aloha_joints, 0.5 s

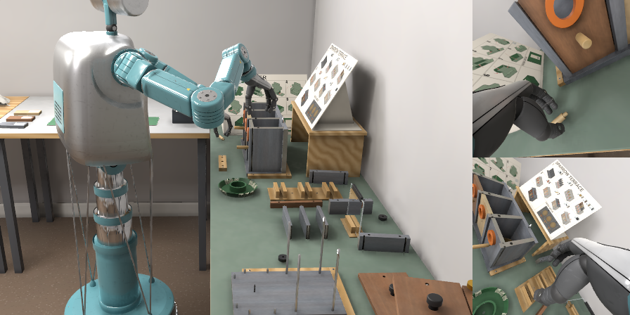R joints 58 66 -38 124 60 -87 46, 461 -311 303, 0 0 -100, 100 0 0, 60, tips 15 9 124, 24 84 126, 7 84 125. L joints 74 37 -104 74 42 -37 65, 591 240 30, 0 0 -100, -100 4 0, 30, tips 15 -24 124, 24 -69 125, 6 -69 125. Torso joints 379. Base. Camera -421 -1787 788, 44 82 -36, 88 -47 2
[1.294, 0.641, -1.807, 1.285, 0.736, -0.651, 1.132, 0.31, 0.015, -0.024, 0.124, 0.024, -0.069, 0.125, 0.006, -0.069, 0.125, 1.007, 1.151, -0.666, 2.167, 1.042, -1.526, 0.800, 0.63, 0.015, 0.009, 0.124, 0.024, 0.084, 0.126, 0.007, 0.084, 0.125, 0.379, 0.000, 0.000, 0.000]

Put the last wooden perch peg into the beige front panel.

[1.257, 0.614, -1.802, 1.228, 0.717, -0.617, 1.133, 0.31, 0.016, -0.024, 0.124, 0.023, -0.069, 0.125, 0.006, -0.069, 0.125, 1.008, 1.150, -0.666, 2.166, 1.042, -1.527, 0.799, 0.63, 0.015, 0.009, 0.124, 0.024, 0.084, 0.126, 0.006, 0.084, 0.125, 0.379, 0.000, 0.000, 0.000]
